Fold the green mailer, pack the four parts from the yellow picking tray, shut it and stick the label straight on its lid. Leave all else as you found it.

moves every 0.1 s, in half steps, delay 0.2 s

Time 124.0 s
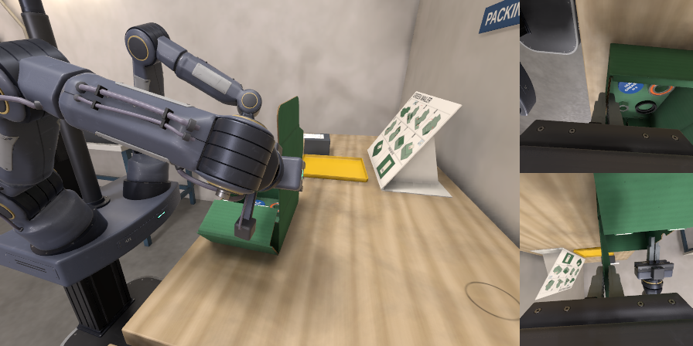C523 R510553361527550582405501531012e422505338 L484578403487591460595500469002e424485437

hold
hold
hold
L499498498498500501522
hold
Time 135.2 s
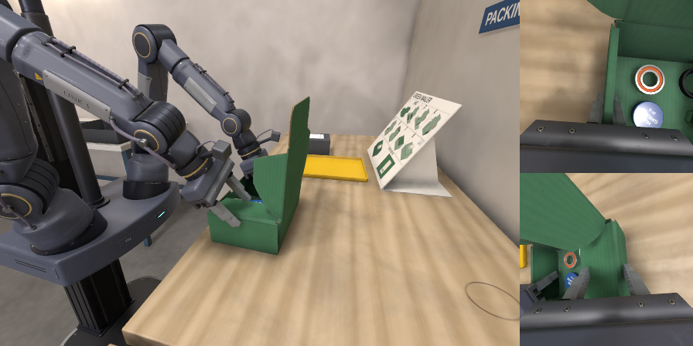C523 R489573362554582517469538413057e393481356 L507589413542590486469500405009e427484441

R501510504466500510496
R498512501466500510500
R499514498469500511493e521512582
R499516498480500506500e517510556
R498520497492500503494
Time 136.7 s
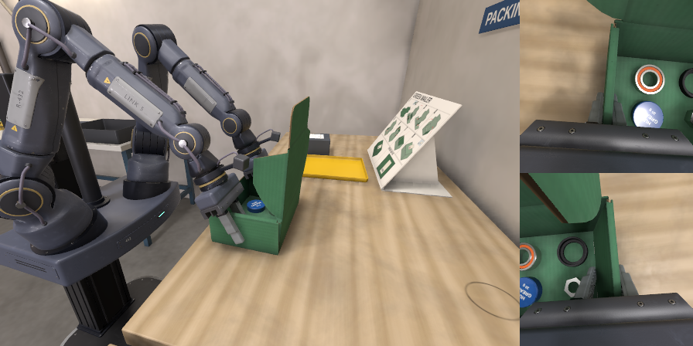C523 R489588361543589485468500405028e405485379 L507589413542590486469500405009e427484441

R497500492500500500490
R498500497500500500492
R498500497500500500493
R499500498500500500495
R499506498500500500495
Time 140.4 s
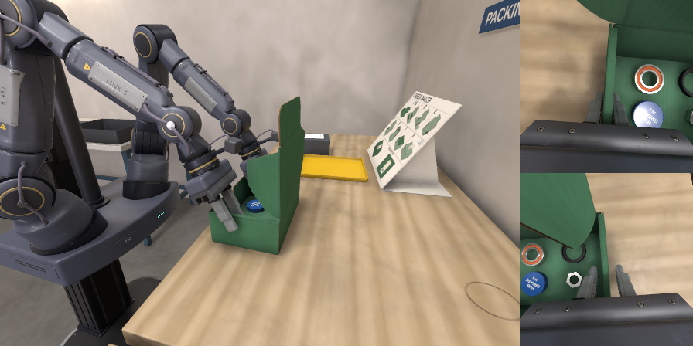C523 R484573359543589486468500405037e391479374 L507589413542590486468500405014e428484442

R500480481524522515500
R501486480527524516500
R502488482528522513500
R502490482528522513500
R502490482529524515500
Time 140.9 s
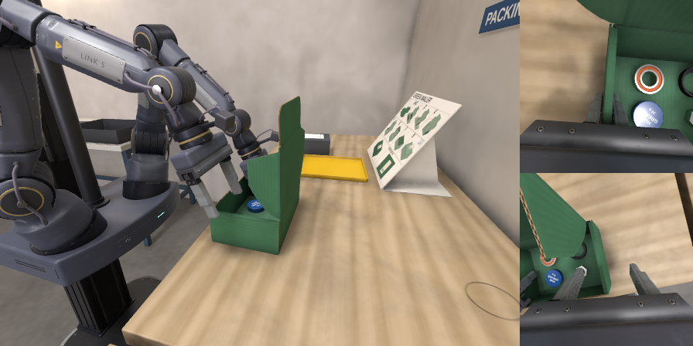C523 R482563355532595498452514414076e393479368 L507589413542590485468500405014e428484442

R501490480529524515500
R501490480528524513500
R502488482528522513500
R502488482529524515500
R502490482529524515500
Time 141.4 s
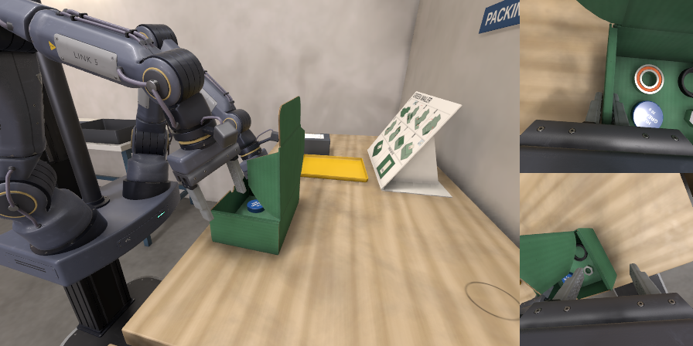C523 R483560350521596518432528432076e400482362 L507589413542590485468500405014e428484442

R502490482529522515500
R506490484528522513500
R512492490526522514500
R517492493529524515500
R521494498529524515500
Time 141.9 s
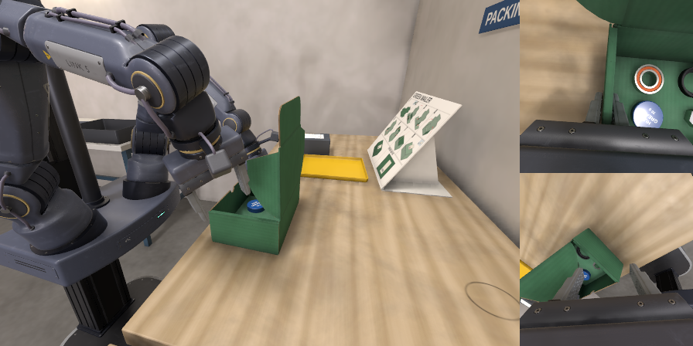C523 R484557345515591539416532457076e408487355 L507589413542590485468500405014e428484442

R524494501528524513500
R526496502528522513500
R527496501528524513500
R527496501529524515500
R526494502529524515500
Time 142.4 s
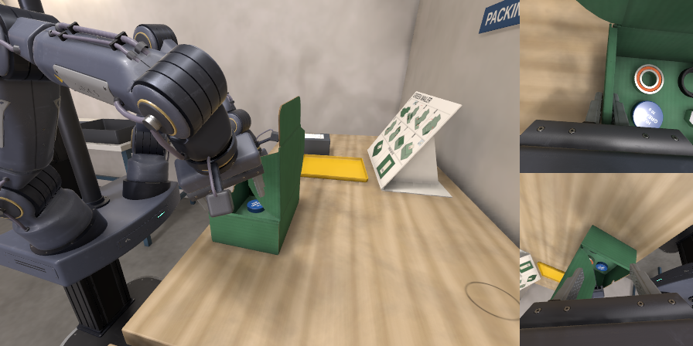C523 R490556344514581557406529482076e415493350 L507589413542590485468500405014e428484442

R524494501528522513500
R526494502528522513500
R527494501528524513500
R526494502528524513500
R526494502528524513500e514522488
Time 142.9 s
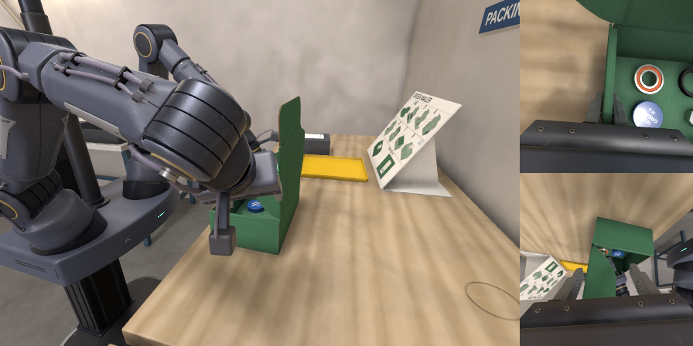C523 R498555344519565574402515512076e423503343 L507589413542590485468500405014e428484442

R525494510528522513500
R522496526517514508500
R519498540508508504500
R511498531
hold
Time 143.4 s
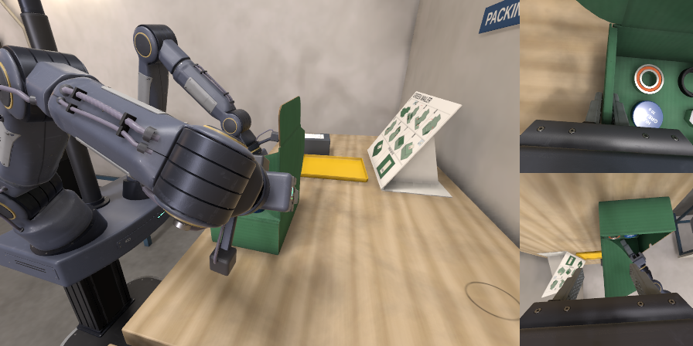C523 R505554348527550582405500531076e425506342 L507589413542590486468500405014e428484442

hold
hold
R501500523500500500490
R505500544500500500479
R513498556
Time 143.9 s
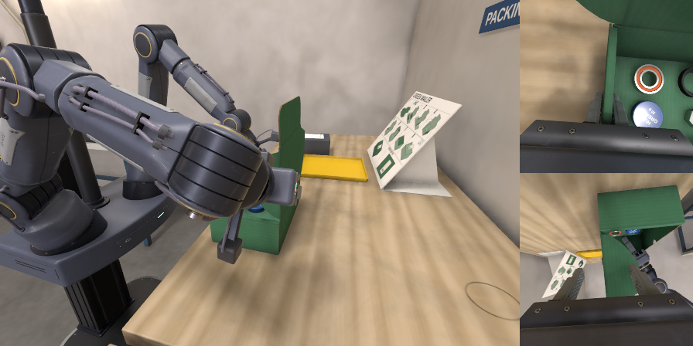C523 R506554352527550582405500532076e425505343 L507589413542590486468500405014e428484442

R516498554500500500464
R508500541
R496500527500500500460
R501498516499500498471
R515498512499500498466
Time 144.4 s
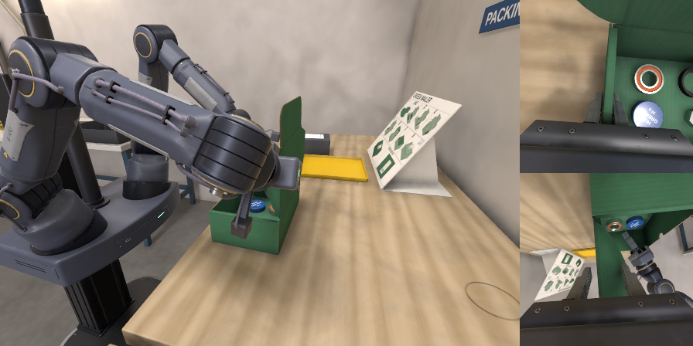C523 R508554363527550582405500531035e425502348 L507589413542590486468500405014e428484442

R517500508
R512500504
hold
R504502507
hold
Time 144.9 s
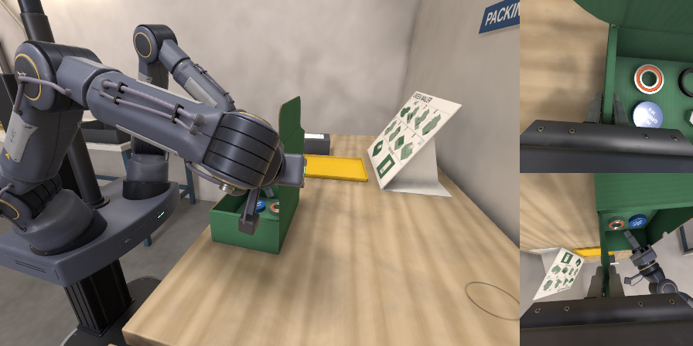C523 R511553364527550582405501531008e426504348 L507589413542590485468500405014e428484442

hold
R501500504 L503510501501498497500
R499500503 L503506501
L503498501e494502487
R499498503 L503492501498498497512
L500486500
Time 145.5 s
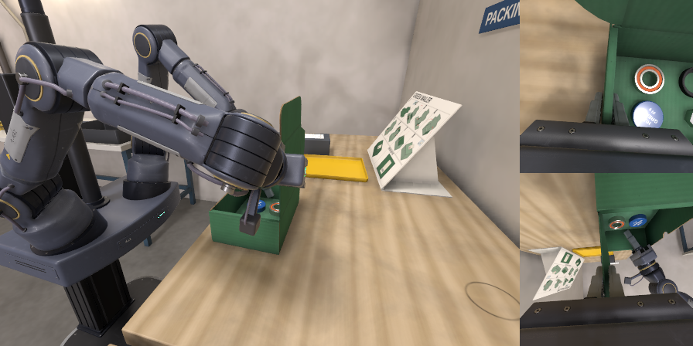C523 R511553364527550582405500530008e427504348 L507589413542590486468500405014e427485441

L498476501501500497516
L488458503
L477442508
L471422514
L472412519498498501520
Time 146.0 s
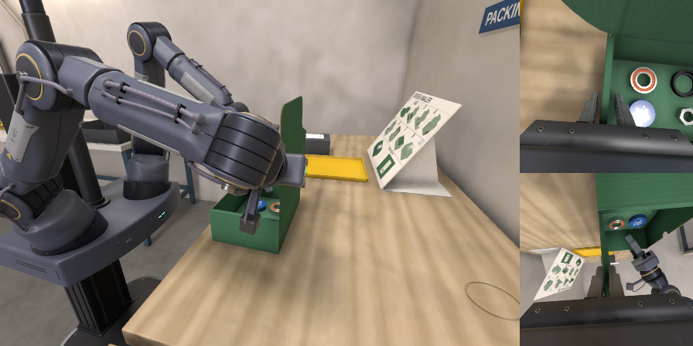C523 R511553364527550582405500531007e426504348 L506582413543589486469500405030e423483442

L483430521494490509500
L495454522490482514500
L507474524488474518500
L510484522487472520500
L510488522485472522500
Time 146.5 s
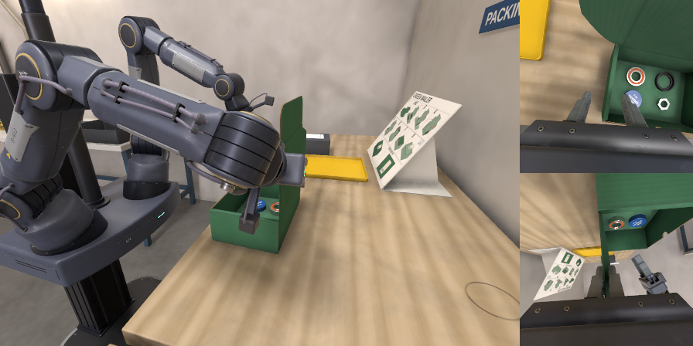C523 R511553364527550582405500531007e426504348 L502565419537592485481492402050e414478453

L510488522485472522500
L510486522484474520500
L510488519484474520500
L510488522485472522500
L510488522485472522500
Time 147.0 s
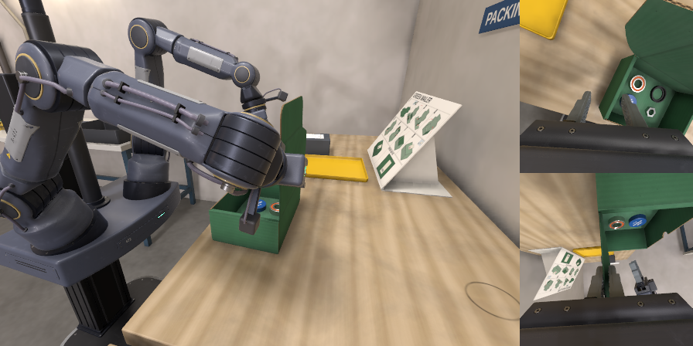C523 R511553364527550582405500531007e426504348 L505562424524595480506478403050e419479454

L510488522484472520500
L512488521484472520500
L514488517487474520500
L517488515487474520500
L524490511485472522500
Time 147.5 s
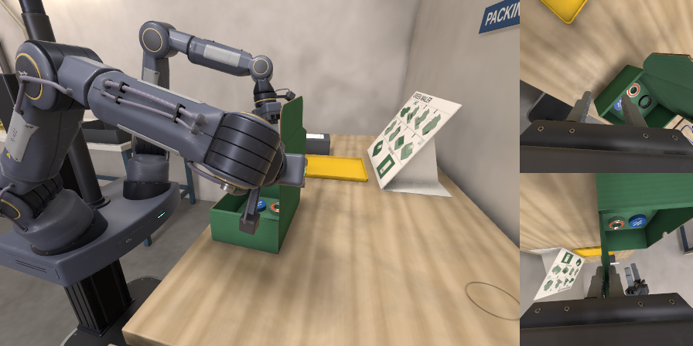C523 R511553364527550582405500531007e426504348 L509558430511595471539469413050e428481455

L532490505484472520500
L539490501484474520500
L544490497484474520500e558534483
L544492495484472520500
L546492494484472520500
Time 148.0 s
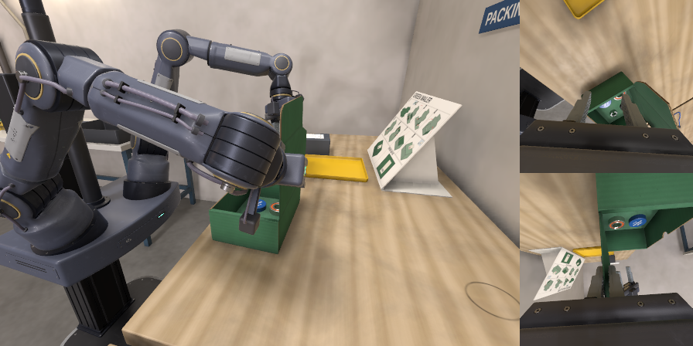C523 R511553364527550582405500531007e426504348 L519556431501591459565469431050e441488453

L546492496484472520500
L546492496484472520500
L544490495484472520500
L544490495486474519500
L540492495488476518500
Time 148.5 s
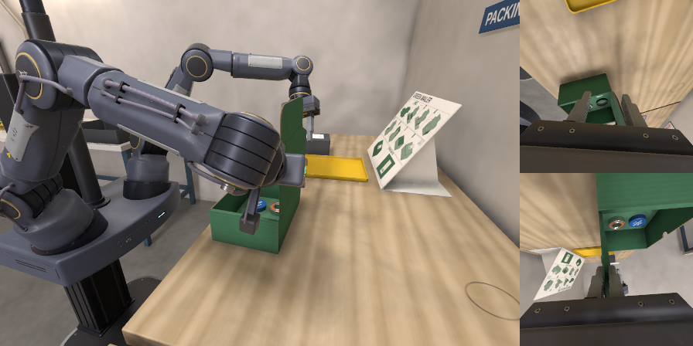C523 R511553364527550582405500531007e426504348 L530554430496585448584475452050e453496453

L533494495488480515500
L518496498491488508500
L504498499497496502500
hold
hold
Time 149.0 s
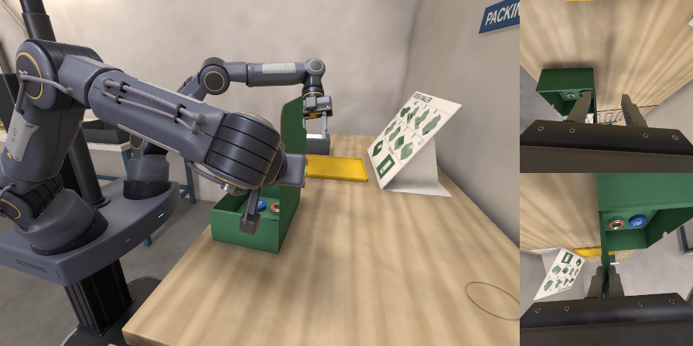C523 R511553364527550582405500531007e426503348 L539553428495579440594483469050e464506456

L517498489498500501500
L533498474498502504503
L530502469497502507500
L518500466496502508500
L511498469494502509500
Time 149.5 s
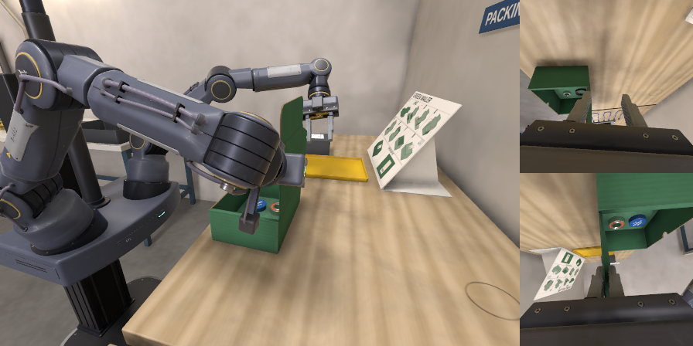C523 R511553364527550582405500531007e426503348 L544553425493579439594484468050e468512457

L495502467493502512500
L477504462490502514500
L459500470489502517500
L445502493490500518507
L441500501487500516500
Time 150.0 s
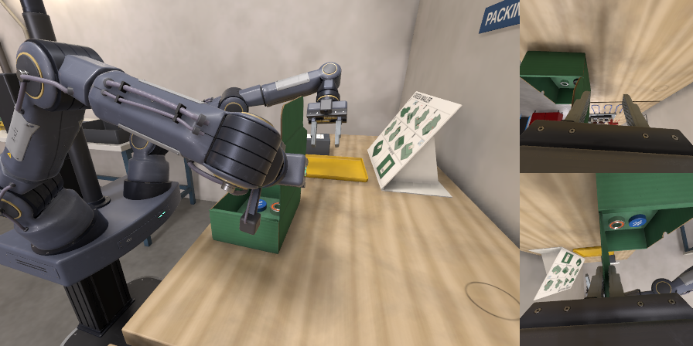C523 R511553364527550582405500531007e426503348 L542553415482573434594494467053e475525457

L437500491482500512500e462438486
L441500476478500510500
L448498465479500509500
L455498458479502509500
L462498453483500507503
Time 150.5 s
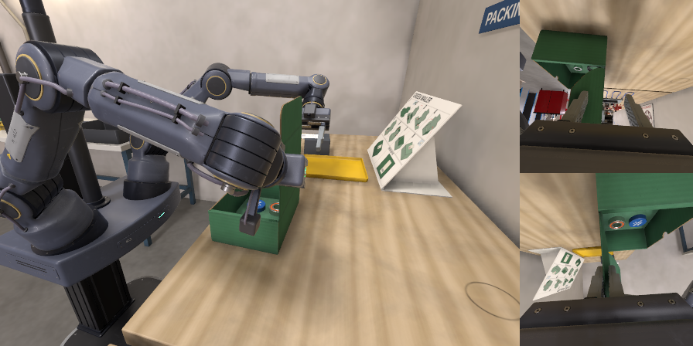C523 R511553364526550582405500530007e426504348 L527554411474558423595500468060e464508455

L476498449489500505500
L492498448494500502480
L491500461
L477498479500500500460
L482498490500500500460
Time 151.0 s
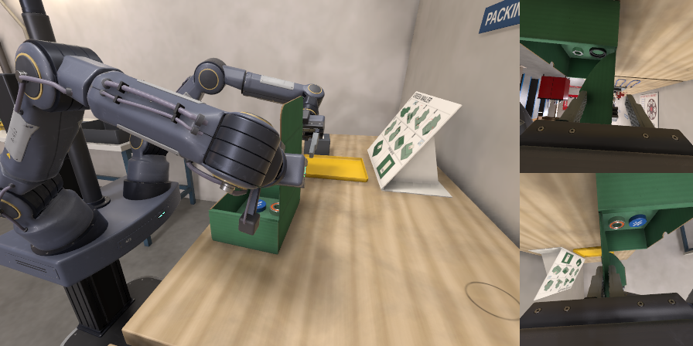C523 R511553364527550582405500531007e426504348 L522554399472550418595500467063e462506452

L500498486500498500460
L511500483500498500460
L511498488500500500462
hold
hold
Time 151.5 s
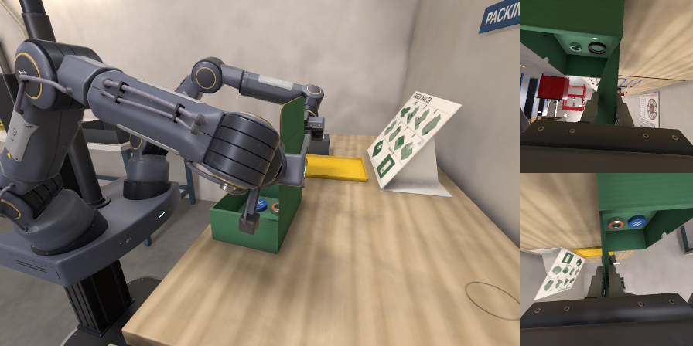C523 R511553364527550582405500531007e426504348 L522554395472550418595500467010e462506450

R492498503497502492500 L494500502497498492500
R486500504495502482500 L486500504494498480500
R478500507491502472500e469466511 L481500508490496471500e466460503
R477502508491502468500 L478502507488496467500
R477504508489502464500 L478504507489496464500
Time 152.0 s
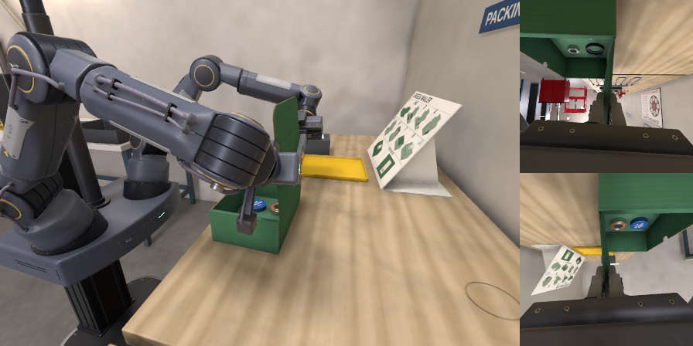C523 R509554364531550581405510530007e424501349 L520554396475550417594490466008e460504451

R475508509487502463500 L477508508487496463500
R475510509487502463500 L477508508486496461500
R475512509487502463500 L478510507487498463500
R477512508490500466500 L480510506487498466500
R480512506489500469500 L480510506489496469500
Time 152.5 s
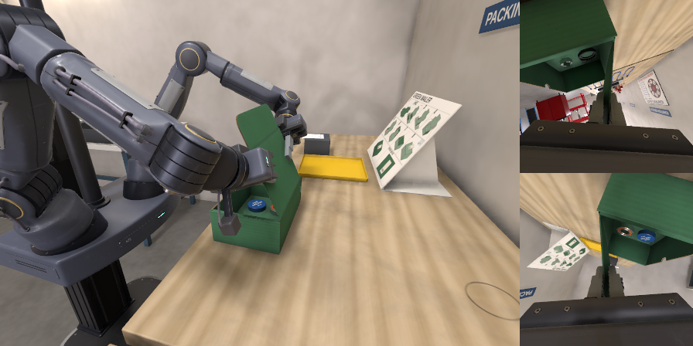C523 R502556367550545574416548527007e410490349 L514556398493545411583453470008e449492457

R486508504494500480500 L486506504491496479500
R492504503 L494502502
hold
hold
R494504502502502499513
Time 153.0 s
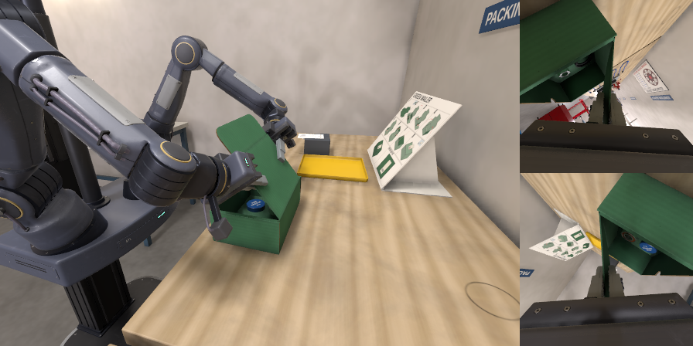C523 R500558368556541572425562524007e407489348 L511558399500540408574439473008e446490460

R491508504502502499533
R484512505
R479512504
R473494482 L500498500
R462476458e476490492
R449460433
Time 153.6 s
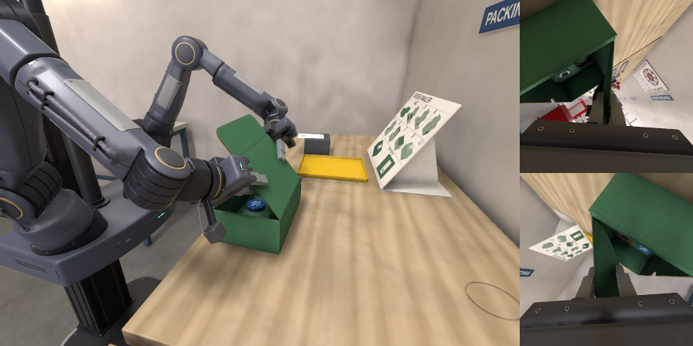C523 R497560368557540572425562525038e405488347 L511558399501540409574439474008e446490460

R443452425498500501460
R461440442492506506500
R485426467482512509500
R507418496476518514500
R515424516474522515500
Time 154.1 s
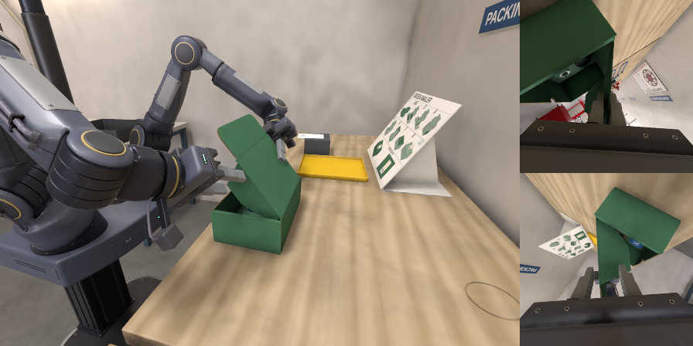C523 R486547352558544568425561525032e390482346 L511558399501540409575439474008e446490460

R520442552472524516500
R520462581471522514500
R520474599473522513500e485486553
R518480600474522512500
R518480603474522512500
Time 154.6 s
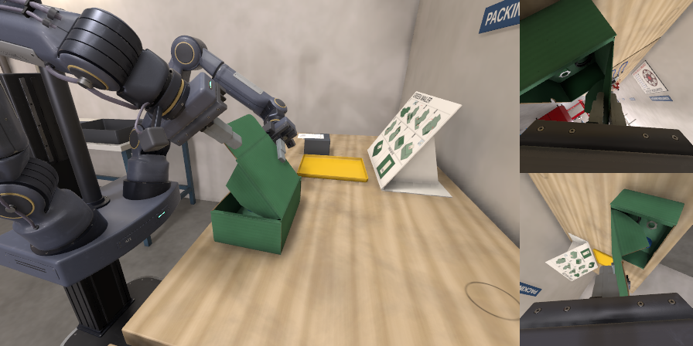C523 R491532364561567543421556525000e379477356 L511558399501540408575439474008e446490460

R514484601476520514500
R495500580482516509500
R476516554489510505500
R465522530 L497500499498500497500
R461524516 L496500501497500495500
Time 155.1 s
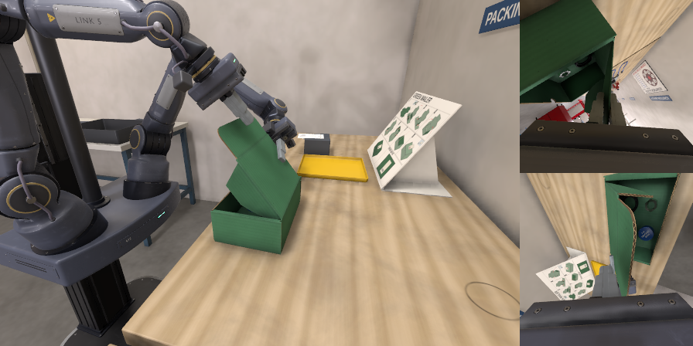C523 R493530388559579517420553527000e380476374 L511558399501540408575439474008e446490460

R457534514 L496502501497500495500
R457544514 L497502502496498493500
R461558514 L498500504494496492500
R468568509 L499500503494494492500
R477576505 L497502502492496488500e497500499
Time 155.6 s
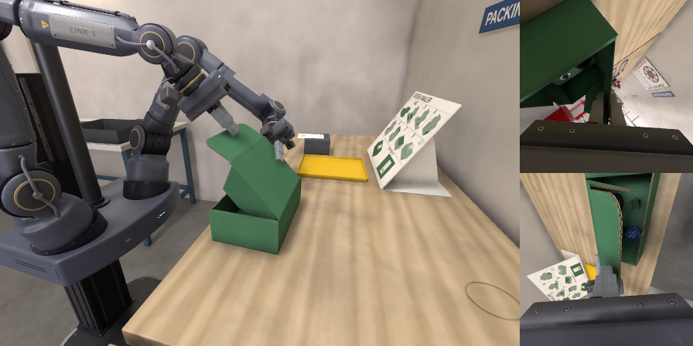C523 R484539393560579516421554528000e373475372 L509559399502538408569433474008e446490461

R488576500501500504500 L497502502491496487500
R498570497 L494502502491498487500
R505564497 L494502502491498487500
R508552494 L494500502492498488500
R513544494 L493500500493500490500
